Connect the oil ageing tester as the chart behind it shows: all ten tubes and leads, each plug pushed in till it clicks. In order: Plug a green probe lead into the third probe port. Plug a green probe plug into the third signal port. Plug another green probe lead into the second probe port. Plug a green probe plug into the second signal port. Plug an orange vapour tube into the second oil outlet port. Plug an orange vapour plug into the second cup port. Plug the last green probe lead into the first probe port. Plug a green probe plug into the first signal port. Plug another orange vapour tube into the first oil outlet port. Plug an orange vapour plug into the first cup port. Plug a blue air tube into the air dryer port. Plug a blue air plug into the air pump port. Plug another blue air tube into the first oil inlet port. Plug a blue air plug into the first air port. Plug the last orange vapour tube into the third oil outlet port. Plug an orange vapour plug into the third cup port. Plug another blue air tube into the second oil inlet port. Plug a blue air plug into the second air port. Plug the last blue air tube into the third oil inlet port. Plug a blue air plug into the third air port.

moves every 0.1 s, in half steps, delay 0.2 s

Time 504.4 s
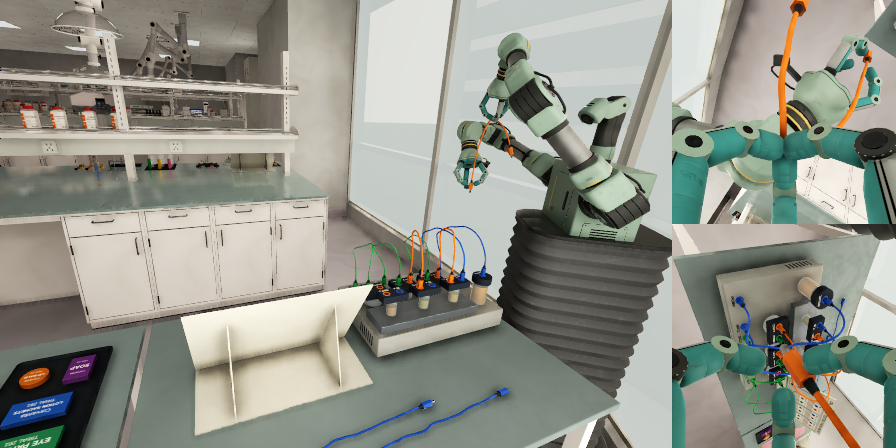C519 R634563561492584446483445418030t500477632i520511632m480511633e687518643 L647501566508591541484542411000t500508633i507495633m492496633e635487485

hold
hold
hold
hold
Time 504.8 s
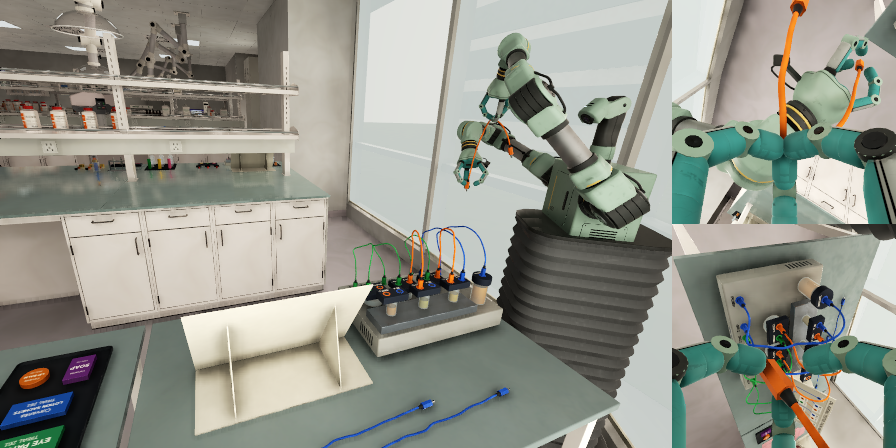C519 R634563561492584446483445418030t500477632i520511632m480511633e687518643 L647501566508591541484542411000t500508633i507495633m492496633e635487485

hold
hold
hold
hold
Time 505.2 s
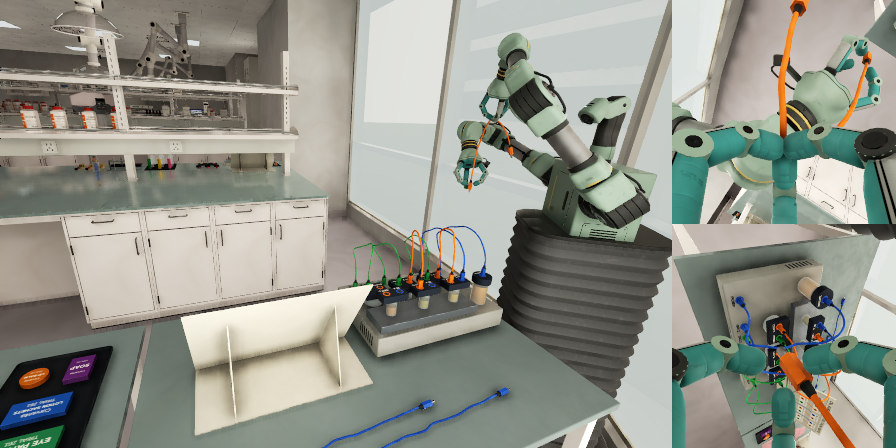C519 R634563561492584446483445418030t500477632i520511632m480511633e687518643 L647501566508591541484542411000t500508633i507495633m492496633e635487485

hold
hold
hold
hold
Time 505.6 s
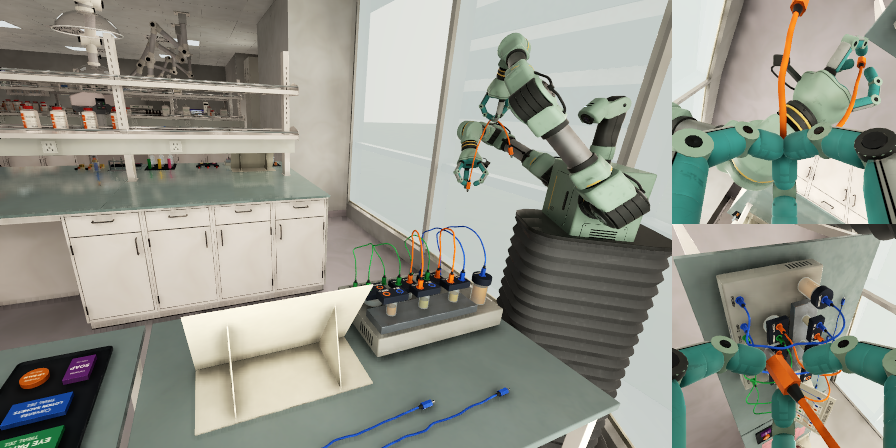C519 R634563561492584446483445418030t500477632i520511632m480511633e687518643 L647501566508591541484542411000t500508633i507495633m492496633e635487485

hold
hold
hold
hold
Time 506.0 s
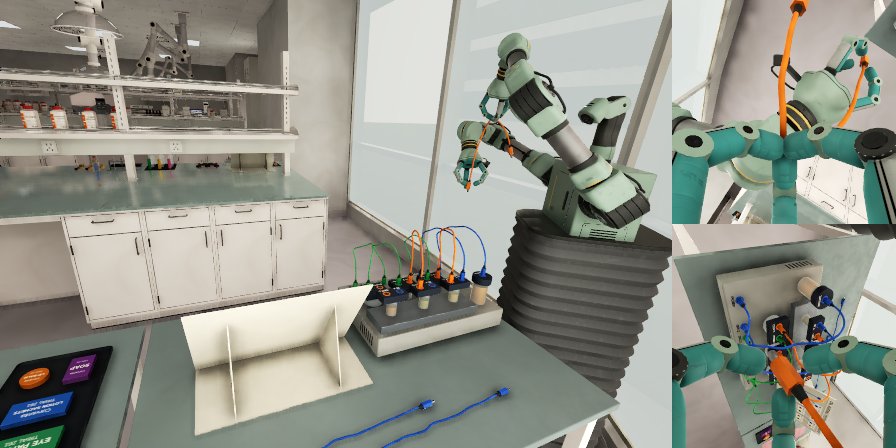C519 R634563561492584446483445418030t500477632i520511632m480511633e687518643 L647501566508591541484542411000t500508633i507495633m492496633e635487485

hold
hold
hold
hold
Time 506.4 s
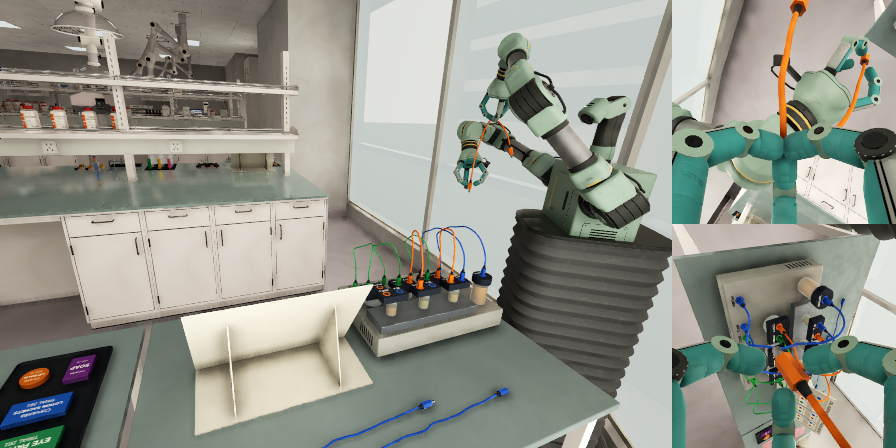C519 R634563561492584446483445418030t500477632i520511632m480511633e687518643 L647501566508591541484542411000t500508633i507495633m492496633e635487485

hold
hold
hold
hold
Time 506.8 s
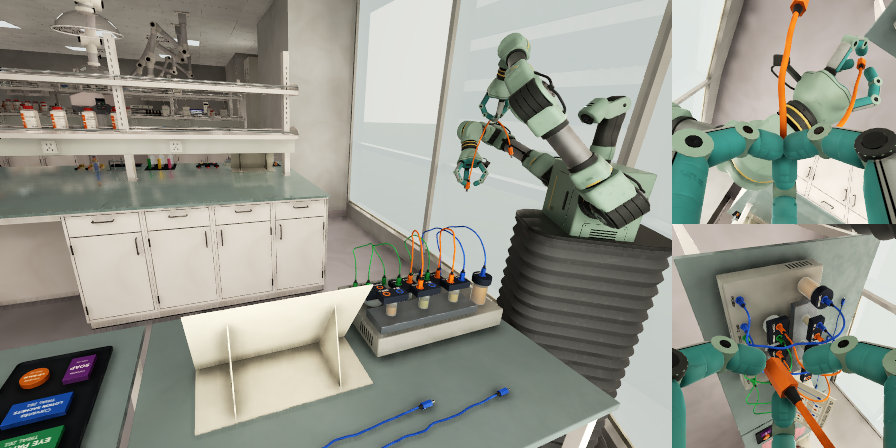C519 R634563561492584446483445418030t500477632i520511632m480511633e687518643 L647501566508591541484542411000t500508633i507495633m492496633e635487485

hold
hold
hold
hold
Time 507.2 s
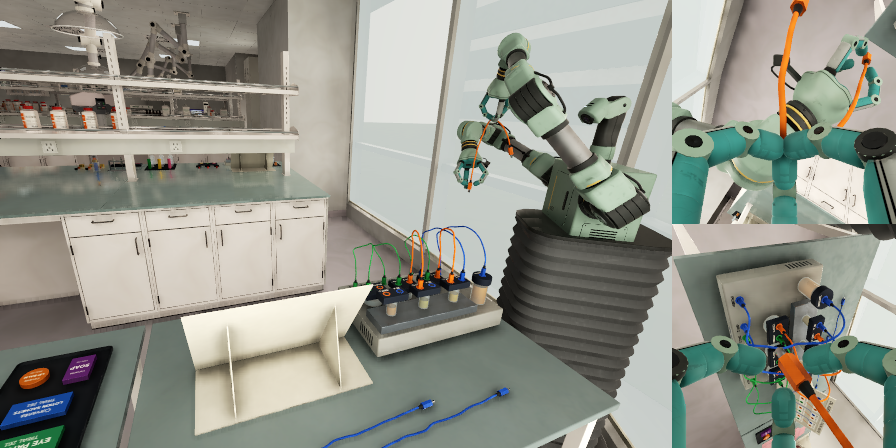C519 R634563561492584446483445418030t500477632i520511632m480511633e687518643 L647501566508591541484542411000t500508633i507495633m492496633e635487485

hold
hold
hold
hold
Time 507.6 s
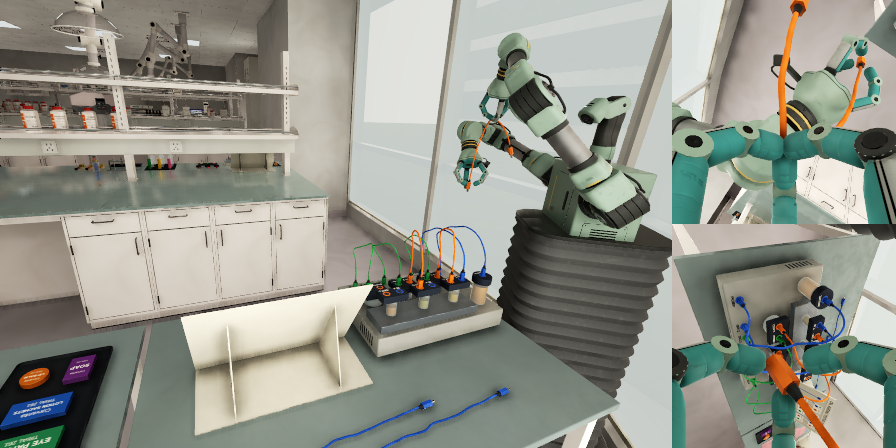C519 R634563561492584446483445418030t500477632i520511632m480511633e687518643 L647501566508591541484542411000t500508633i507495633m492496633e635487485

hold
hold
hold
hold
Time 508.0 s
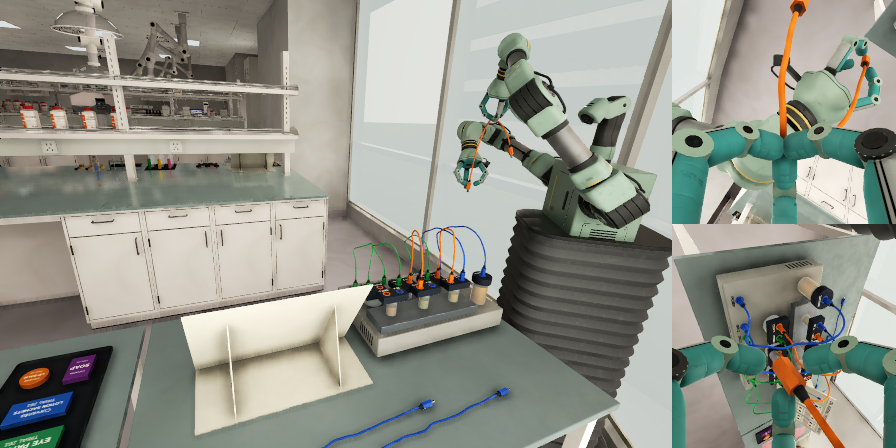C519 R634563561492584446483445418030t500477632i520511632m480511633e687518643 L647501566508591541484542411000t500508633i507495633m492496633e635487485

hold
hold
hold
hold
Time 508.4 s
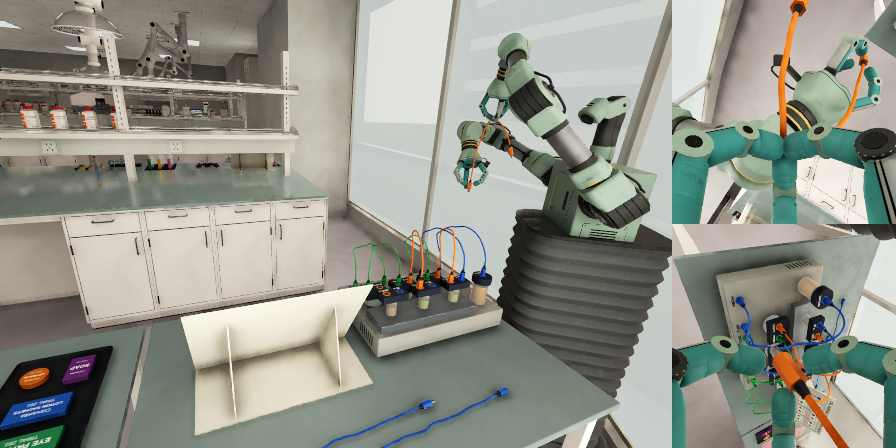C519 R634563561492584446483445418030t500477632i520511632m480511633e687518643 L647501566508591541484542411000t500508633i507495633m492496633e635487485

hold
hold
hold
hold
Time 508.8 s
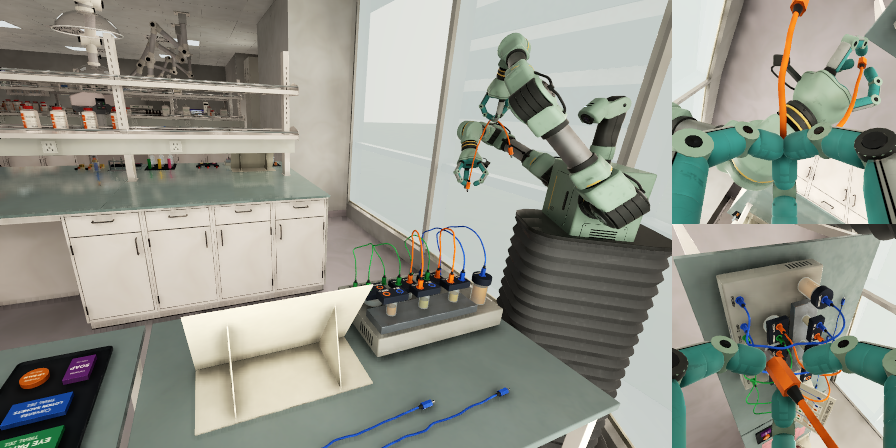C519 R634563561492584446483445418030t500477632i520511632m480511633e687518643 L647501566508591541484542411000t500508633i507495633m492496633e635487485

hold
hold
hold
hold
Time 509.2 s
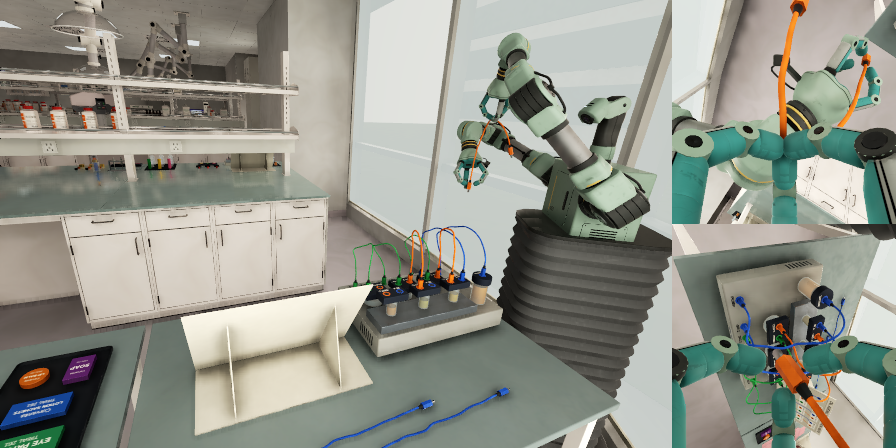C519 R634563561492584446483445418030t500477632i520511632m480511633e687518643 L647501566508591541484542411000t500508633i507495633m492496633e635487485

hold
hold
hold
hold
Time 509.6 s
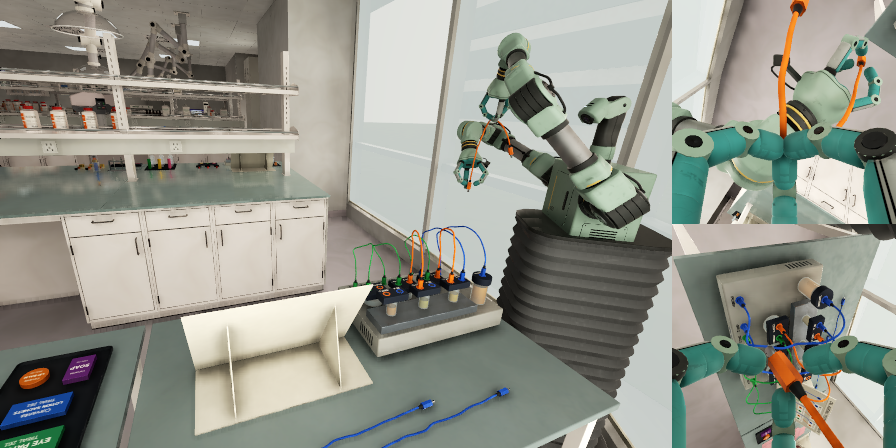C519 R634563561492584446483445418030t500477632i520511632m480511633e687518643 L647501566508591541484542411000t500508633i507495633m492496633e635487485

hold
hold
hold
hold
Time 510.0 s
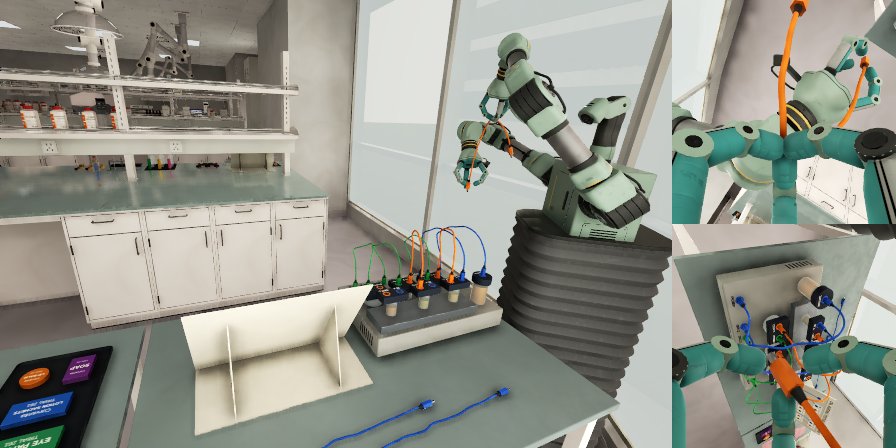C519 R634563561492584446483445418030t500477632i520511632m480511633e687518643 L647501566508591541484542411000t500508633i507495633m492496633e635487485

hold
hold
hold
hold
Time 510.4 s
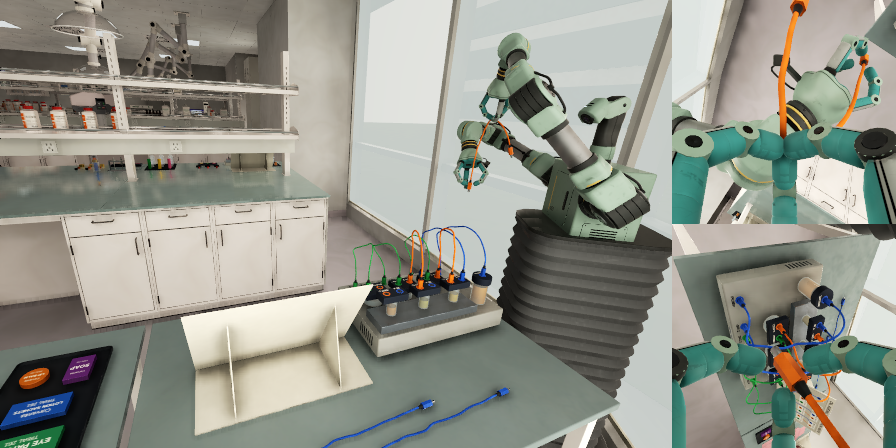C519 R634563561492584446483445418030t500477632i520511632m480511633e687518643 L647501566508591541484542411000t500508633i507495633m492496633e635487485

hold
hold
hold
hold
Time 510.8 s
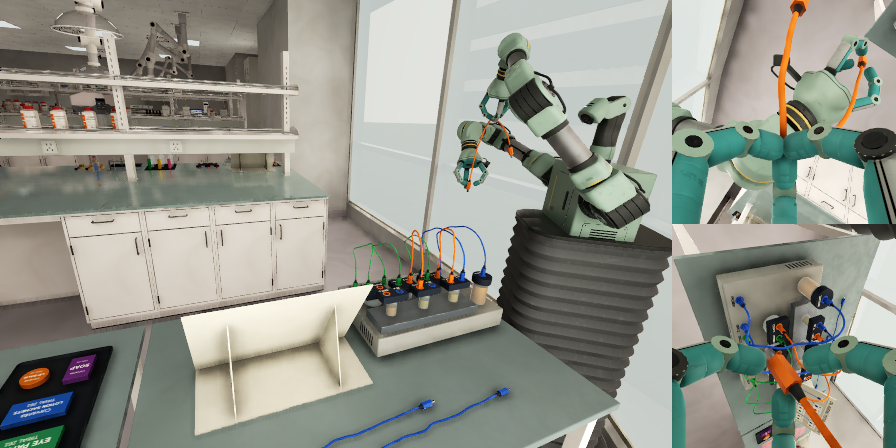C519 R634563561492584446483445418030t500477632i520511632m480511633e687518643 L647501566508591541484542411000t500508633i507495633m492496633e635487485

hold
hold
hold
hold
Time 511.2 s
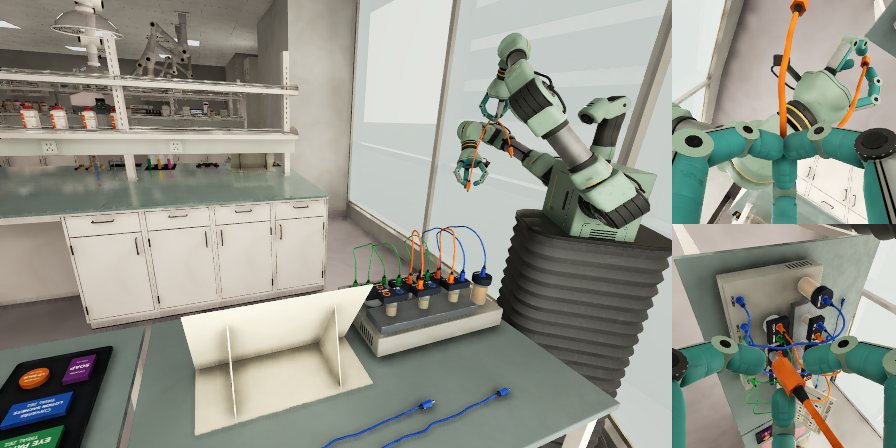C519 R634563561492584446483445418030t500477632i520511632m480511633e687518643 L647501566508591541484542411000t500508633i507495633m492496633e635487485

hold
hold
hold
hold
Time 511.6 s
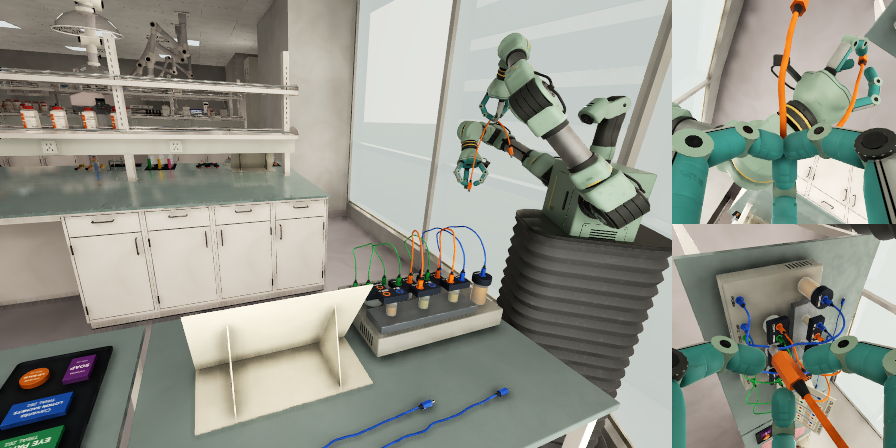C519 R634563561492584446483445418030t500477632i520511632m480511633e687518643 L647501566508591541484542411000t500508633i507495633m492496633e635487485

hold
hold
hold
hold
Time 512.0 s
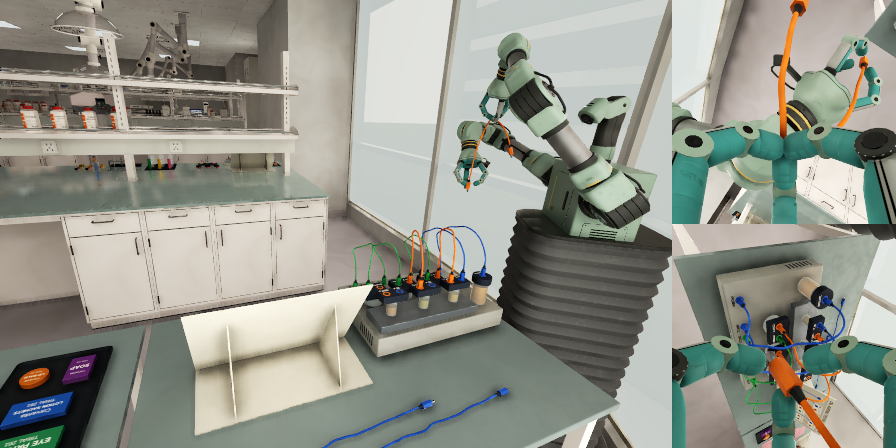C519 R634563561492584446483445418030t500477632i520511632m480511633e687518643 L647501566508591541484542411000t500508633i507495633m492496633e635487485

hold
hold
hold
hold
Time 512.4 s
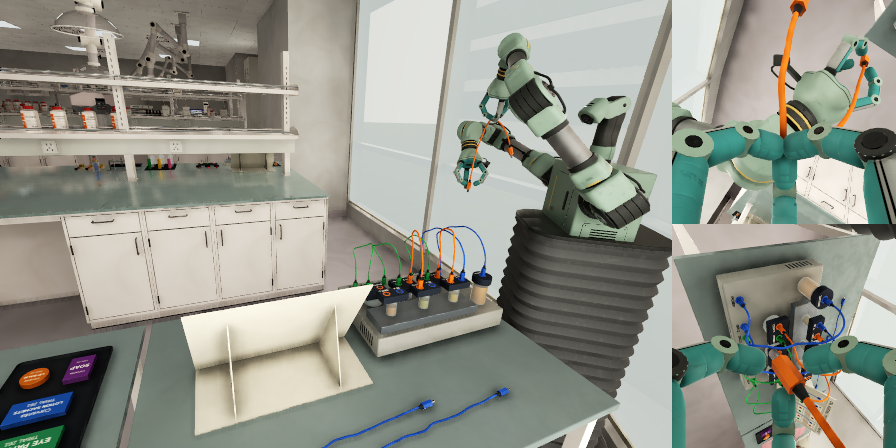C519 R634563561492584446483445418030t500477632i520511632m480511633e687518643 L647501566508591541484542411000t500508633i507495633m492496633e635487485

hold
hold
hold
hold
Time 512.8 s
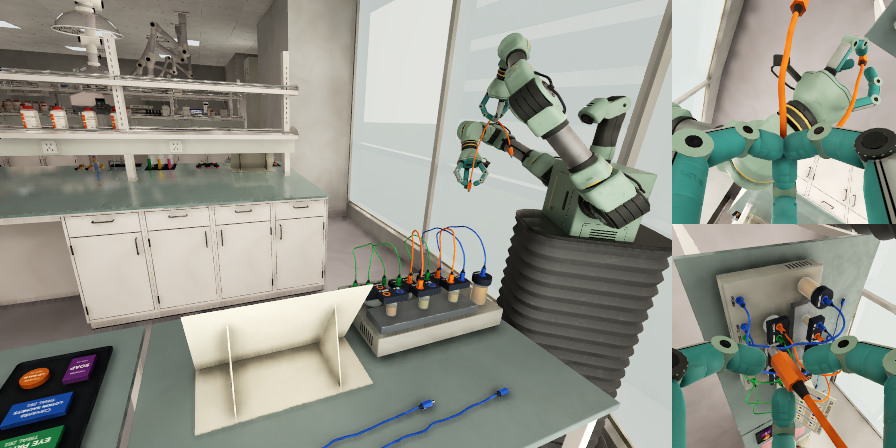C519 R634563561492584446483445418030t500477632i520511632m480511633e687518643 L647501566508591541484542411000t500508633i507495633m492496633e635487485

hold
hold
hold
R501498498497498500500
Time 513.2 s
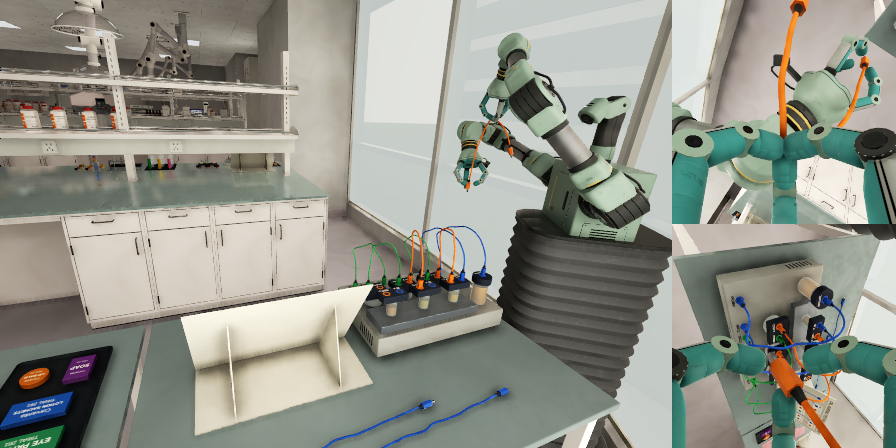C519 R634563561492584446483445418030t500477632i520511632m480511633e687518643 L647501566508591541484542411000t500508633i507495633m492496633e635487485

R500500497494498501500
hold
R501498498496500502500
hold
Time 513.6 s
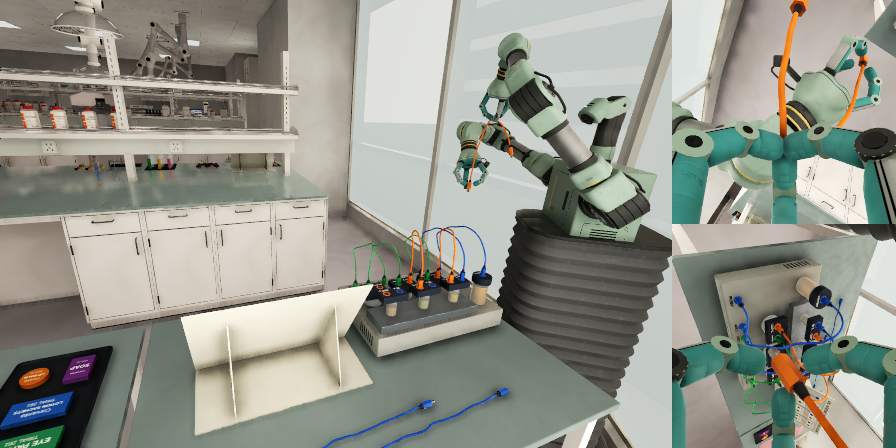C519 R634563561493582444484443419030t500477632i520511632m480511633e687519644 L647501566508591541484542411000t500508633i507495633m492496633e635487485

hold
hold
R501498496
hold
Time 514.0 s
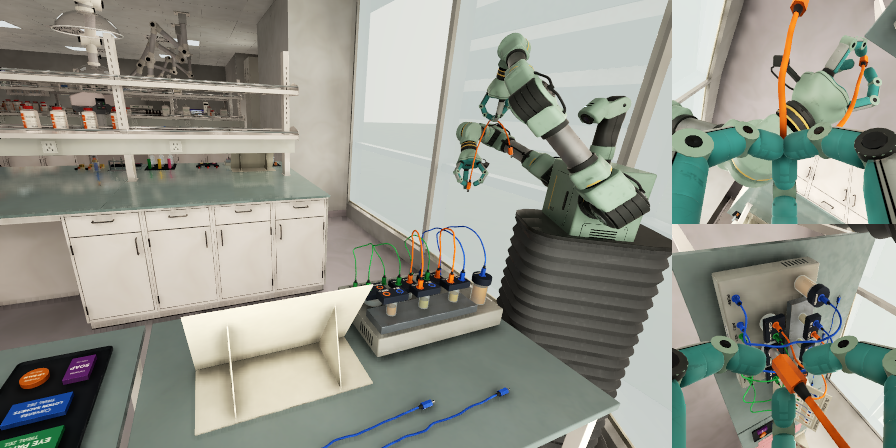C519 R634563561492582443484443420030t500477632i520511632m480511633e688519644 L647501567508591541484542411000t500508633i507495633m492496633e635487485

hold
hold
hold
hold
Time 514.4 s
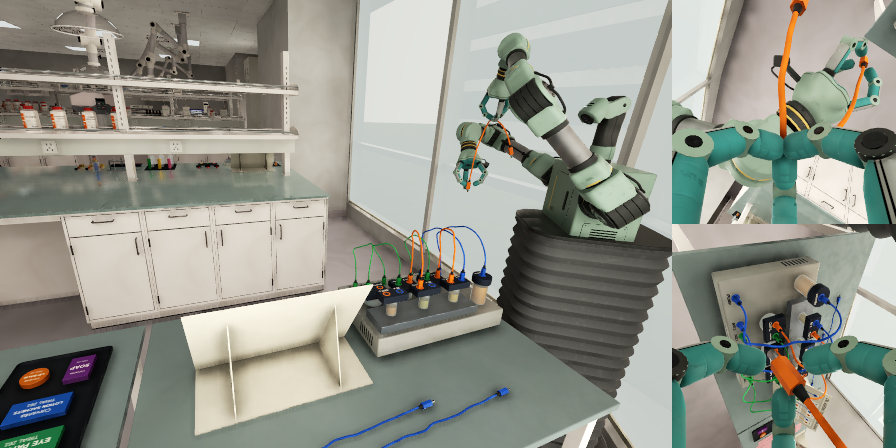C519 R634563561492582443484443420030t500477632i520511632m480511633e688519644 L647501566508591541484542411000t500508633i507495633m492496633e635487485

hold
hold
R500492490t500506500i496498500m505498500
R498490486
R499490484t500505500i496498500m505498500
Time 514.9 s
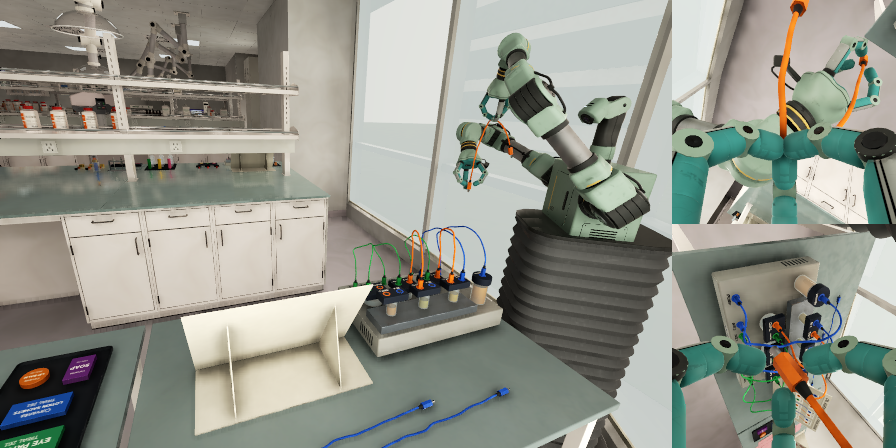C519 R634563561492582443484443420029t500477632i520511632m480511633e688519644 L647501566508591541484542411000t500508633i507495633m492496633e635487485

Rt500504500i496498500m504497500
Ri496498500m504497500
R502496497t500503500i496498500m504497500
Rt500504500i496498500m505497500 L502498497
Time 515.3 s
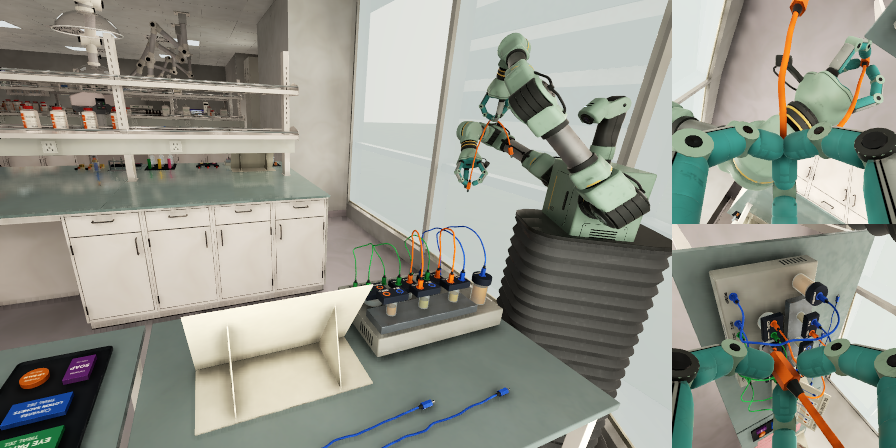C519 R633562560492582443484443420017t500484633i515509632m486508633e687518643 L647501566508591541484542411000t500508633i507495633m492496633e635487485

Rt500504500i500501500m500500499
Rt500502498i495498497m505498496
Rt500507494i487492490m514493489
Rt500512489i480488482m521489482
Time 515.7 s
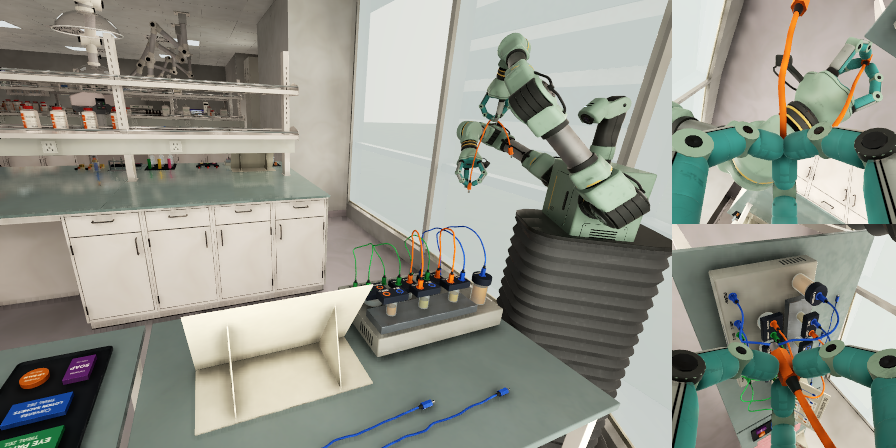C519 R634562560492582443484443420012t500488633i514508633m488506633e687518643 L647502567508591541484542411000t500508633i507495633m492496633e635487485

Rt500514489i478488480m522489480
Ri478488481m522489481
hold
Ri479488481
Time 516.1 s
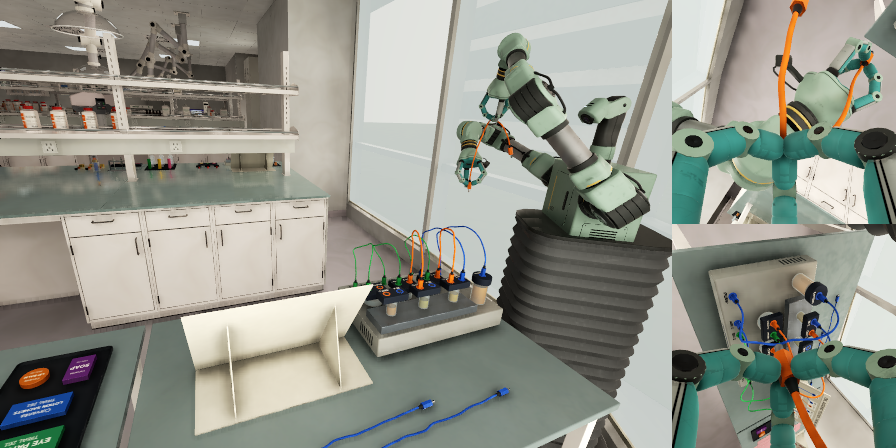C519 R633562560492582443484443420010t500489631i512507632m488505632e687518643 L647502566508591541484542411000t500508633i507495633m492496633e635487485

Rm523490480
hold
Rt500512491i481486481m524493481 B500499502
B500496506
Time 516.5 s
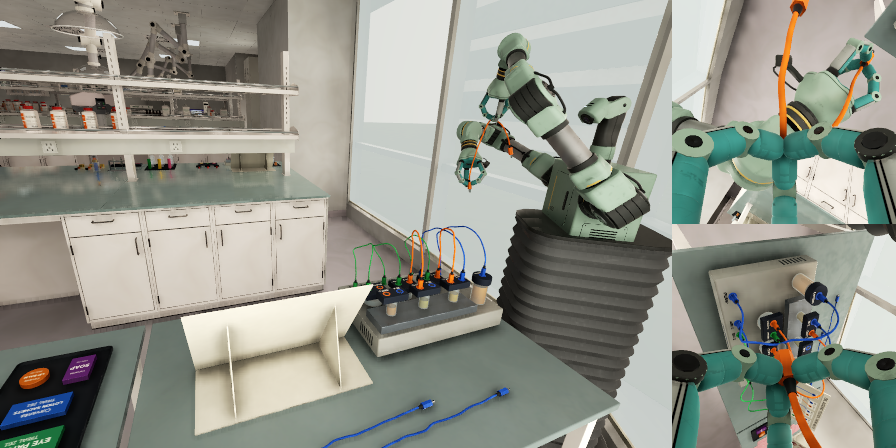C519 R633562560492582443484443420008t500490630i511509632m488502632e687518643 L647502566508591541484542411000t500508633i507495633m492496633e635487485

B499491512
Ri481485481m524494480 B499486517
B499482523
B499479528
